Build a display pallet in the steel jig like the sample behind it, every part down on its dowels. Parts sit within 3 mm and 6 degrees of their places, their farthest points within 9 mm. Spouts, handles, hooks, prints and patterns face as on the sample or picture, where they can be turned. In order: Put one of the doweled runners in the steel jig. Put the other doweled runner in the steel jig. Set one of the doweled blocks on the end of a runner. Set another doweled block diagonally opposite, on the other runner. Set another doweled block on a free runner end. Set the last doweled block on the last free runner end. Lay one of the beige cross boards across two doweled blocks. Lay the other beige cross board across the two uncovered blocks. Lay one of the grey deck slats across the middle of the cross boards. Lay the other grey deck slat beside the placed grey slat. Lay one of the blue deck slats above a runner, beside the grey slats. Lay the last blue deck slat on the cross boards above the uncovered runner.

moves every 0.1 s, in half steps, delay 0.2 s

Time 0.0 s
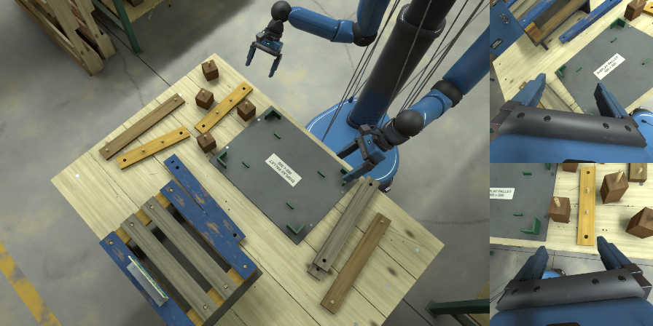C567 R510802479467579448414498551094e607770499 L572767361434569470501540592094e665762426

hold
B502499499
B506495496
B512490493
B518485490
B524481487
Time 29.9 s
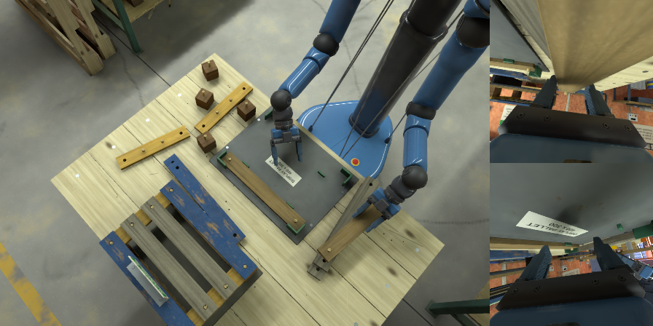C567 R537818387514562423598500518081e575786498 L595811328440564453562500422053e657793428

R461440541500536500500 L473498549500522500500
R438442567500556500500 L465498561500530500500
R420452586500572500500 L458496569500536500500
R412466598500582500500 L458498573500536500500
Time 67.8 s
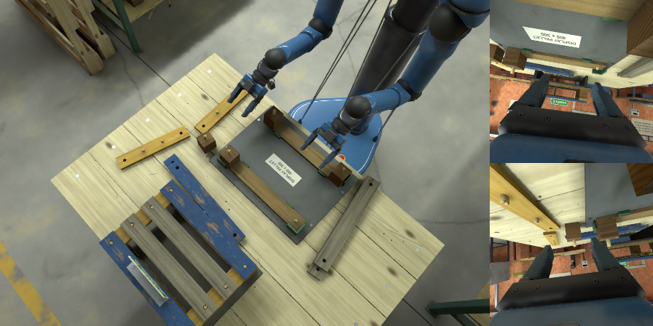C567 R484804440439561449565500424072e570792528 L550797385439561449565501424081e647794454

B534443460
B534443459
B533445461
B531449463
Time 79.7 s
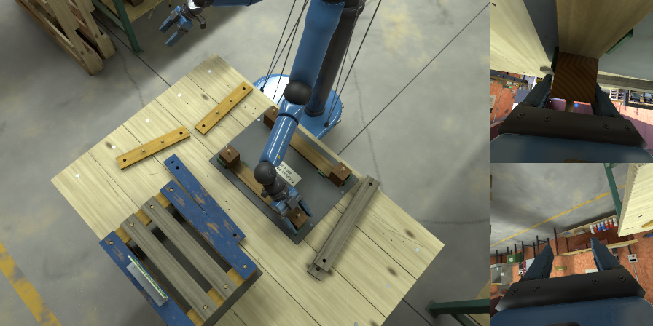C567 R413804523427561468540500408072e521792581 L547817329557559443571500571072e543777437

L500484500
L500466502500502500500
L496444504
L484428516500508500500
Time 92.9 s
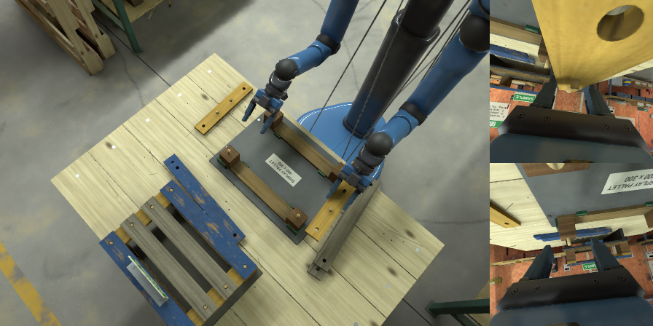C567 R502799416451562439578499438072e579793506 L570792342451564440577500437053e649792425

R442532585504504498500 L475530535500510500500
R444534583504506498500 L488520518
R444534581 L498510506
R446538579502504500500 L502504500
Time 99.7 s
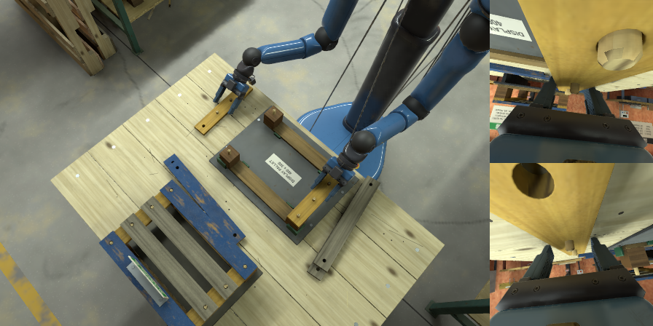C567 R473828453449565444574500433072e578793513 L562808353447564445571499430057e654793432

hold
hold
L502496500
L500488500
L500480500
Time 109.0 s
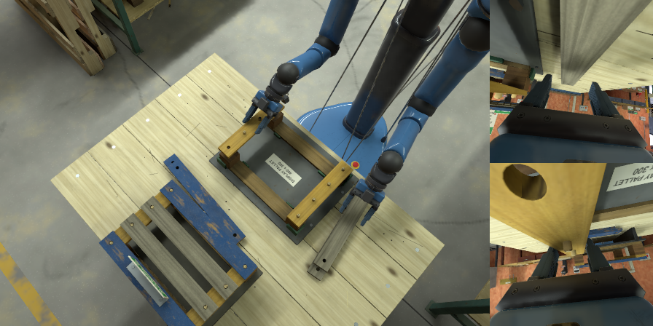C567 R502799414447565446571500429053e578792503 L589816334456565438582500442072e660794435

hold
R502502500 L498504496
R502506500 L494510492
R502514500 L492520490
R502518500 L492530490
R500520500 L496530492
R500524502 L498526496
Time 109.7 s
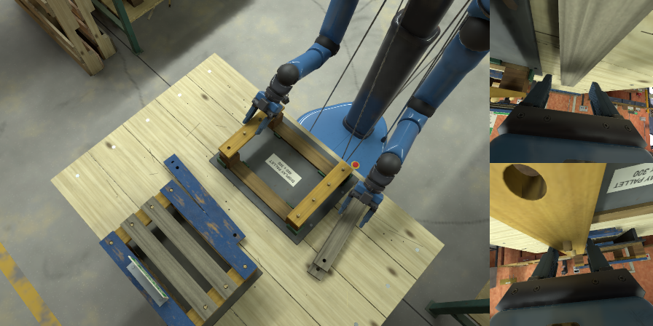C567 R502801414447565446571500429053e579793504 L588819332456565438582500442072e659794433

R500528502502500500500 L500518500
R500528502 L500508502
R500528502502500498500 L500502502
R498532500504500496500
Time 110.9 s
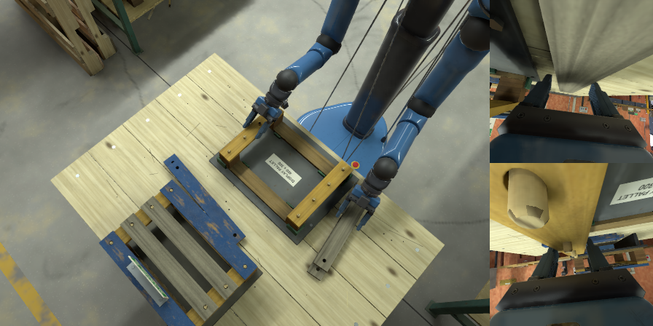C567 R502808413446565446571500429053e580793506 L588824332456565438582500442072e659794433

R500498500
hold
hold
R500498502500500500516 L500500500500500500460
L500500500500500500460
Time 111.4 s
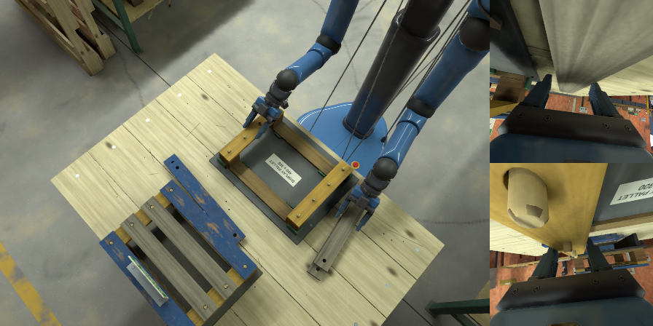C567 R502808413446565446571500429053e580793506 L588824332456565438582500442072e659794433

L500500500500500500460
L500500502500500500460
R500500500 L500500502500500500460
L500498500500500500490
R500496500 L500494500500500500490
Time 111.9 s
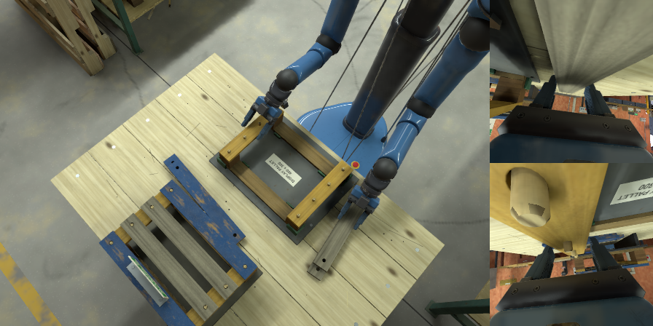C567 R502808414446565446571500429069e580793506 L588824332456565438582500442053e659794433

R500488500 L500486500500500500490
R498472502 L498464500
R492452508 L496440500500502500500
R472448521500498500500 L484420502500510500500
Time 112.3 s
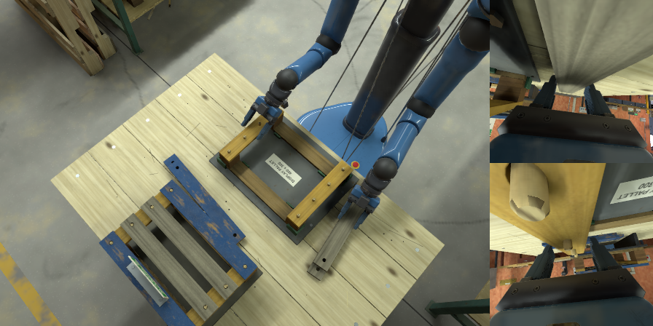C567 R502807413446565446571500429069e580793505 L588823332456565438582500442053e659794433

R449458537498496502500 L464412503500520500500
R431474548498494502500 L446420505500528500500
R425490552498492502500 L436438507500534500500
R425498552496494502500 L434454511498536502500
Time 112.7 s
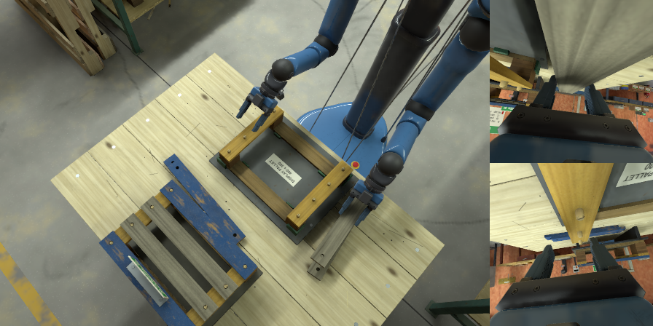C567 R496797418447565445572500431069e576792504 L584807332452566442577500436053e656793428

R429498550496494502500 L436466515498536502500
R439498547498494502500 L440476517500538500500
R453500537498496502500 L442480519500538500500
R467500523 L443486523500536500500
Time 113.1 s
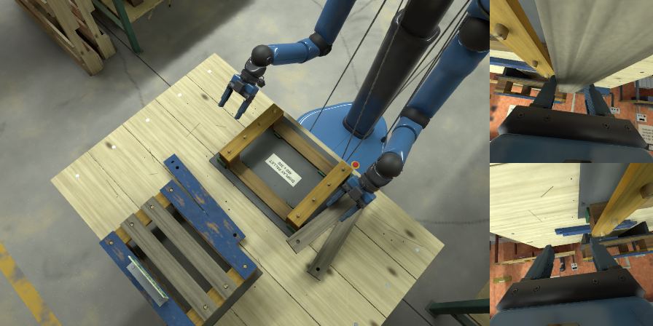C567 R478795431450562440576500435069e569791505 L568796335436565459554500416053e647790417

R484500512 L445490525500536500500
R494500504 L447492527500536500500
L449492531500536502500
L451496533500536502500
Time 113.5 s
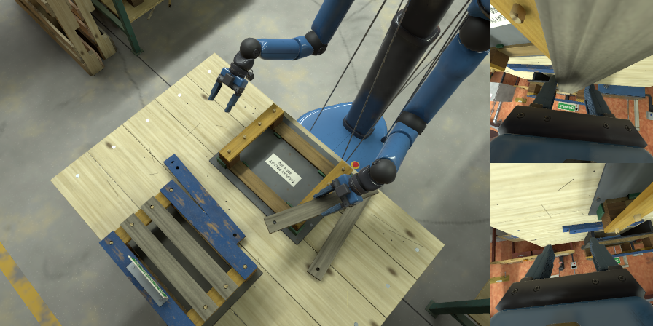C567 R472795435450562439577500436069e566791505 L557794339428566476532500405053e643787412

L453496535500536500500
L457498539500538500500
L459498541500538500500
L459500543500536500500
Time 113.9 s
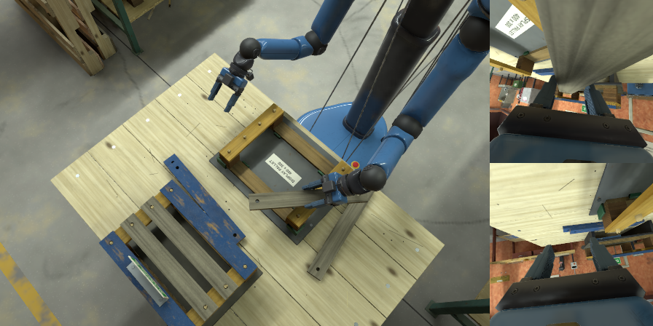C567 R472795435450562439577500436069e566791505 L544793347424565500500500400053e635782405

L461500545500536500500
L465500549500536500500
L467500551500536500500
L469502553500536500500
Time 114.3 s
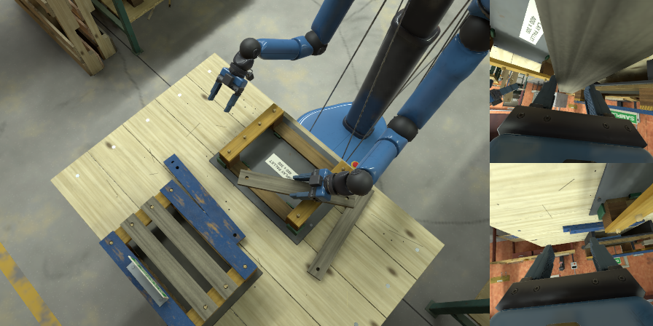C567 R472795435450562439577500436069e566791505 L536793356427565519475500403053e630779402

L471502555500536500500
L473504555500536500500
L475508555500534500500
L481512550500530500500
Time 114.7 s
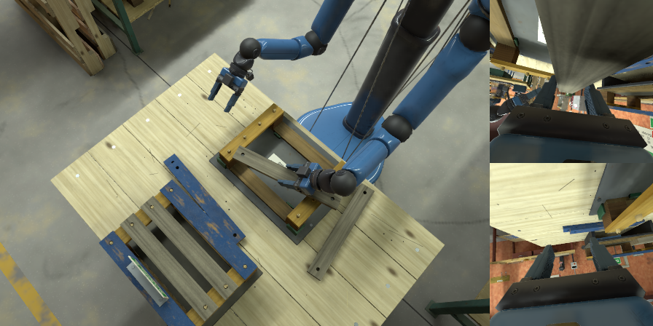C567 R472795435450562439577500436069e566791505 L529794367435565538449500414053e623774400

L485514538500522500500
L491514524500514500500
L498510510
L502506502
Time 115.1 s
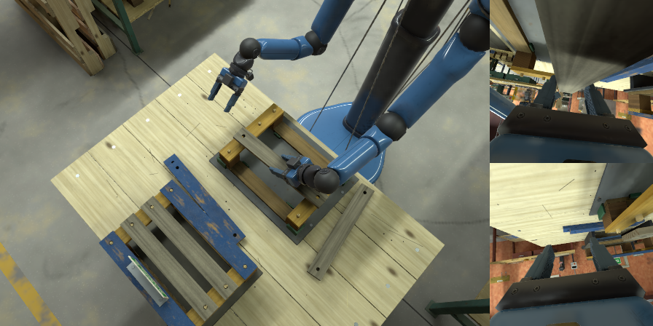C567 R472796435450562439577500436069e566791505 L524797379446565553430500428053e616769399

hold
hold
hold
L502500500
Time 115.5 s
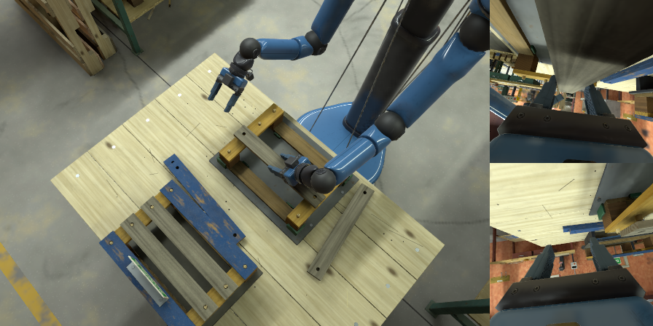C567 R472795435450562439577500436069e566791505 L524799379446565553429500429053e616769399

L504506500
L504512500
L504518500
L502520500
L500520500
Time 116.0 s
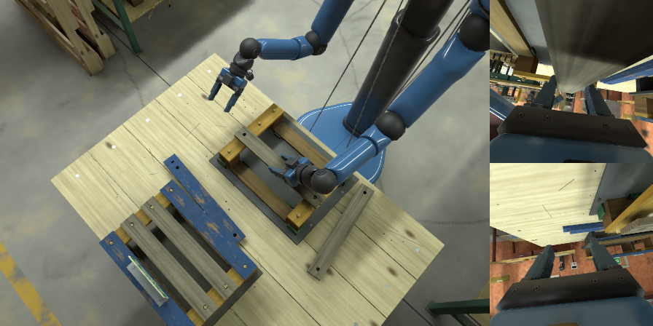C567 R472795435450562439577500436069e566791505 L525800379446565553429500429053e617770400

L500522500498500498500
L500522500
L500522500498500498500
L500524500
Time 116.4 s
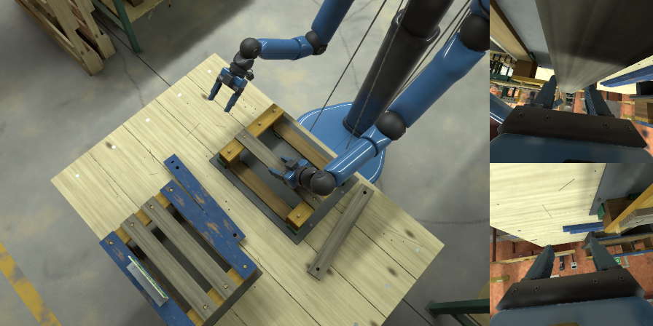C567 R472795435450562439577500436069e566791505 L525804379446565553429500429053e617770400

L500524500498500496500
hold
L500516500
L502510500500500498500
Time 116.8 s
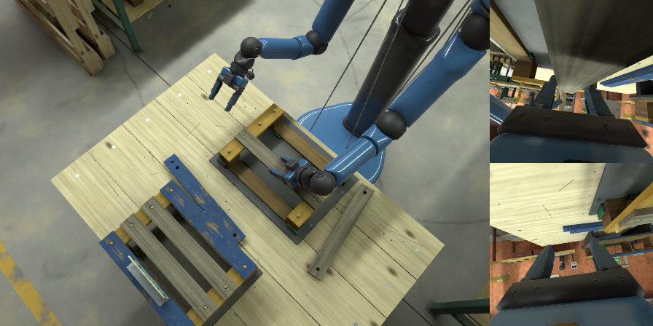C567 R472795436450561439577500436069e566791505 L525804379446566553429499429053e617769399

L500504500
L500502500502500500500
L500500500
hold
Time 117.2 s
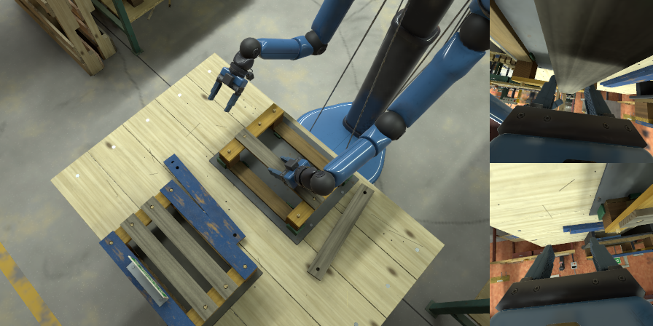C567 R472795435450562439577500436069e566791505 L525804379446566553429499429053e617770400

hold
L500502500500500500519
hold
hold
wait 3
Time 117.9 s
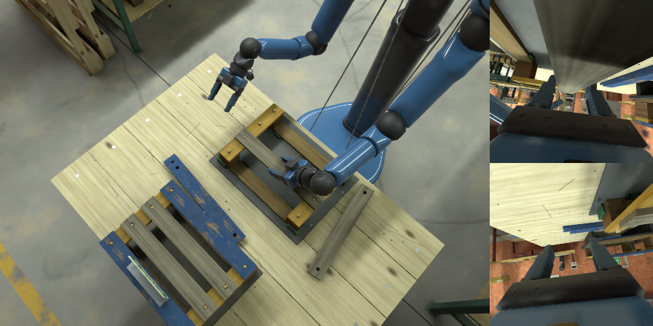C567 R472795435450562439577500436069e566791505 L525805379446566553429500429064e617770400

L502492500
L502482500
L508468492500492500500
L522452478500478500500
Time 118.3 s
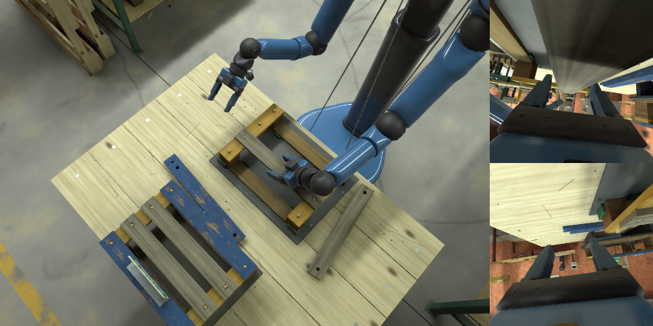C567 R472795435450562439577500436069e566791505 L525804379446565553429500429072e617770400

L545452459502458500500
L569466436502438500500
L586482420500424500500
L594492414500418500500
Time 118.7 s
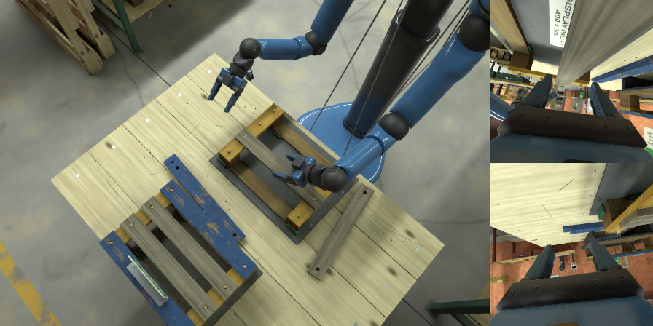C567 R471796435450562439577500436069e566791505 L530796374438565543442500418072e623775402

L596498414500416500500
L596502414500416500500
L598504412500416500500
L602504410500416500500
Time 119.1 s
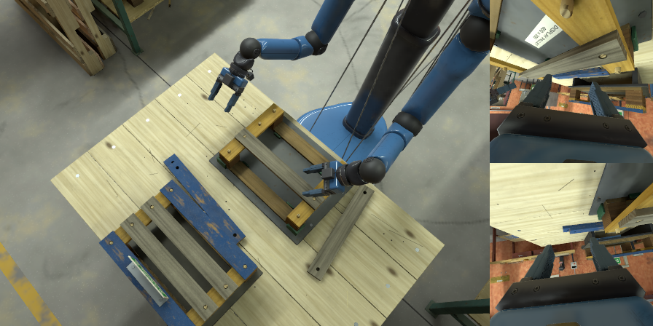C567 R472795435450562439577500436069e566791505 L550793356424566501499500400072e641786412

L602516416498418500500
L596540424498424500500
L577566440500440500500
L551588461500460500500
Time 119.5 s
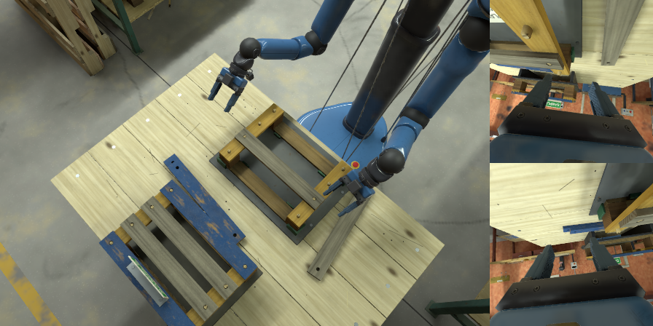C567 R472795435450562439577500436069e566791505 L574796335441565452563500423072e652792423

L528592479498478498500
L512580490498490498500
L504554498
L502530502
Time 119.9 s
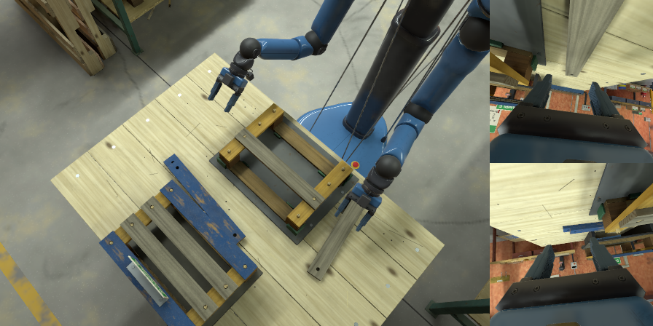C567 R472795435450562439577500436069e566791505 L584811328455565439581501441072e655793427

L500512500
hold
L500500500
hold
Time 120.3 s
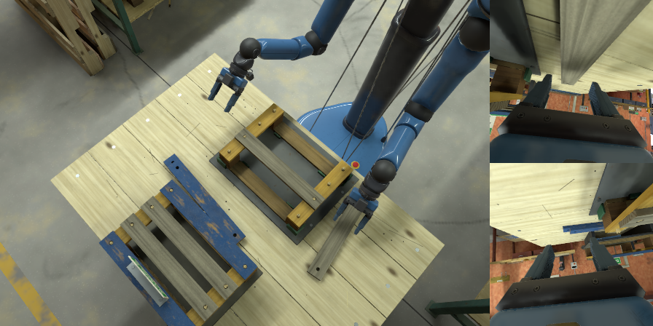C567 R472795435450562439577500436069e566791505 L584819327456565438582500442072e656793428

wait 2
L496504496
L494510492
L492520490
L492530490
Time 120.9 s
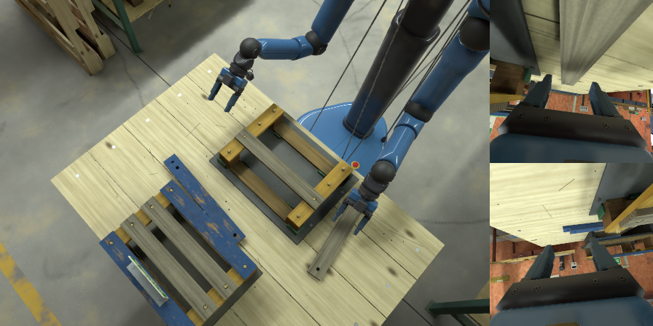C567 R472795435450562439577500436069e566791505 L584820327456565438582500442072e655793428

L496530494
L500526498
L500518500
L500508500
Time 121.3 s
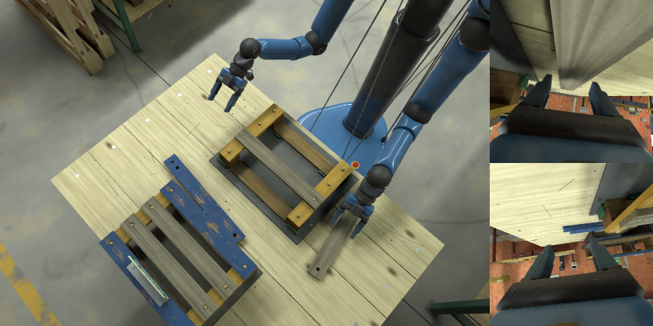C567 R472795435450562439577500436069e566791505 L582826325456565438582500442072e654793427

hold
hold
L500500500
hold
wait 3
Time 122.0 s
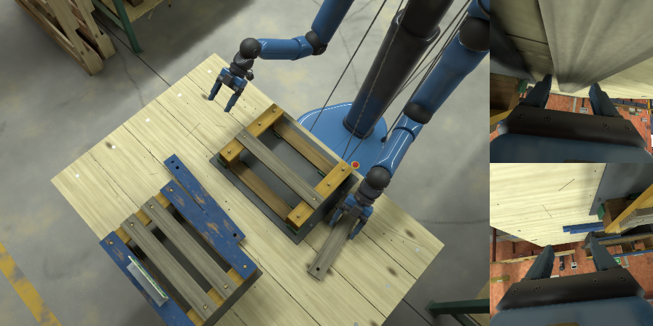C567 R472795435450562439577500436069e566791505 L582828325456565438582500442072e654793426

L500498500500500500460
L500500500500500500460
L500500500500500500460
L500500500500500500460
L500498500500500500460
L500498500500500500490
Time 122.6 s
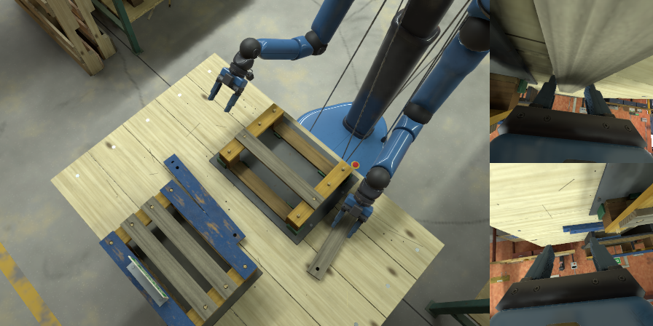C567 R472795435450562439577500436069e566791505 L582828325456565438582500442053e654793426

L500498500500500500490
L502490502500500500490
L502478502
L500454502
L498430506500502500500
